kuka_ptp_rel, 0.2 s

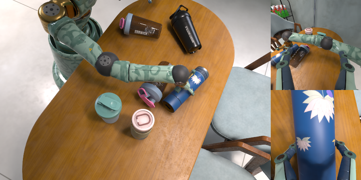R joints 103 20 -73 44 83 -74 38, 659 -125 33, 29 26 -92, 93 -32 20, 57, tips 0 -35 97, 0 33 97. L joints 103 26 -36 127 -98 75 -60, 375 -48 310, 33 -87 -37, -93 -36 -1, 83, tips 0 50 96, 0 -49 97. Torso joints 57. Camera 597 -544 794, -14 39 -91, 90 44 4

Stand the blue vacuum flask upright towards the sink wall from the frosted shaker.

R: PTP_REL {A1 0.94, A2 0.18, A3 0.31, A4 0.41, A5 0.06, A6 -1.13, A7 0.38}
R: GRIP(42.3)
R: SET_thumb({thumb_x 0.0, thumb_y 0.8, thumb_z -1.1})
R: SET_index({index_x 0.0, index_y -0.8, index_z -1.0})
